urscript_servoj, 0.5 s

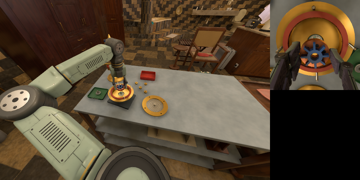R joints -63 105 76 104 72 100 -62, 688 68 131, 0 0 -100, -29 96 0, 52. Torso joints 590. Base. Head -3 44. Camera 238 -4 524, 72 -4 -69, -5 -100 0
servoj([-1.0962, 1.8242, 1.3263, 1.8224, 1.2617, 1.7410, -1.0768])
rq_move(144)
set_torso([0.590])
set_base([0.000, 0.000, 0.0000])
set_head([-0.0548, 0.7661])

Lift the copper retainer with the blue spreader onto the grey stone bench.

servoj([-0.8683, 1.8850, 1.3329, 1.7024, 1.2222, 1.7603, -1.1970])
rq_move(164)
set_torso([0.591])
set_base([0.000, 0.000, 0.0002])
set_head([-0.0560, 0.7655])
